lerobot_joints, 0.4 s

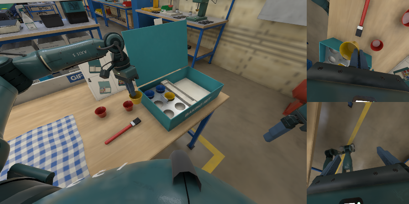R joints 63 81 -46 130 -83 105 -131, 321 -330 204, 1 0 -100, 0 -100 0, 110. L joints 87 47 -82 96 -79 89 16, 468 186 159, -10 -22 -97, 53 81 -24, 4. Torso joints 370. Base. Head 12 46. Camera 109 16 499, 68 14 -72, 20 -98 0
{"right_j1.pos": 62.6, "right_j2.pos": 80.8, "right_j3.pos": -46.0, "right_j4.pos": 130.0, "right_j5.pos": -82.7, "right_j6.pos": 105.1, "right_j7.pos": -131.4, "right_grip.pos": 100, "left_j1.pos": 86.5, "left_j2.pos": 47.0, "left_j3.pos": -82.4, "left_j4.pos": 95.6, "left_j5.pos": -79.0, "left_j6.pos": 89.5, "left_j7.pos": 16.1, "left_grip.pos": 4, "t1.pos": 370.3, "forward.pos": 0.0, "left.pos": 0.0, "turn_left.pos": 0.0, "pan.pos": 11.5, "tilt.pos": 45.8}

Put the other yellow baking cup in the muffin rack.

{"right_j1.pos": 62.6, "right_j2.pos": 80.9, "right_j3.pos": -46.0, "right_j4.pos": 129.9, "right_j5.pos": -82.7, "right_j6.pos": 105.0, "right_j7.pos": -131.5, "right_grip.pos": 100, "left_j1.pos": 87.9, "left_j2.pos": 34.6, "left_j3.pos": -84.3, "left_j4.pos": 83.5, "left_j5.pos": -79.1, "left_j6.pos": 89.5, "left_j7.pos": 11.5, "left_grip.pos": 4, "t1.pos": 370.7, "forward.pos": -0.2, "left.pos": 0.1, "turn_left.pos": 0.0, "pan.pos": 11.6, "tilt.pos": 45.8}
